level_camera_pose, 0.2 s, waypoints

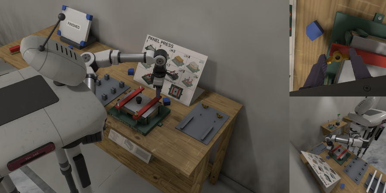R 71 916 1114, -1 100 0, -20 0 -98, 42. Base. Camera 1029, 0 65 76, 100 1 0
R518729529499600500480500402042 B500500500

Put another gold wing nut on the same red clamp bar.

R518731529499600500480500402030
